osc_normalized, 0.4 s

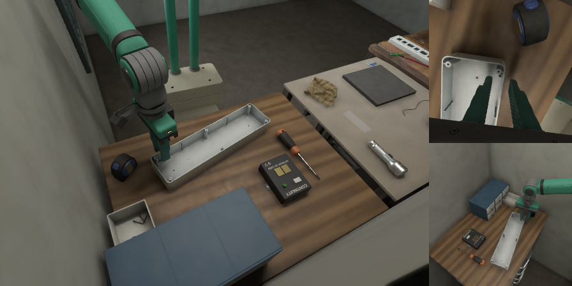R 550 -335 47, 1 0 -100, -95 -30 -1, 30. Camera 955 -360 613, -55 25 -80, 35 94 6

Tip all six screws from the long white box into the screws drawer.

[0.007, -0.019, -0.080, 0.000, 0.000, 0.000, 0.77]
